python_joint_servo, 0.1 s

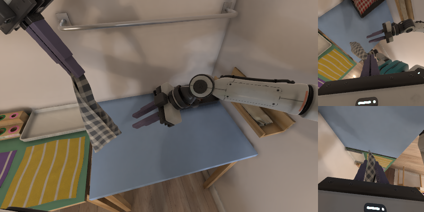R joints 82 22 -98 92 114 -37 -55, 433 132 181, -8 76 -65, -96 -24 -16, 30. L joints 106 63 -77 98 126 -102 -142, 398 243 401, -10 -44 -89, -12 -89 45, 2. Torso joints 385. Base. Head 8 48. Camera 148 11 592, 66 9 -74, 14 -99 0
right.servo_j([1.430, 0.379, -1.707, 1.608, 1.985, -0.642, -0.961])
right.gripper.move(0.030)
left.servo_j([1.851, 1.095, -1.344, 1.705, 2.207, -1.786, -2.472])
left.gripper.move(0.002)
torso.move(0.385)
base.move(0.000, 0.000, 0.000)
head.move(0.140, 0.839)

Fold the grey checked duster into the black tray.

right.servo_j([1.330, 0.367, -1.620, 1.567, 2.097, -0.712, -1.062])
right.gripper.move(0.027)
left.gripper.move(0.000)
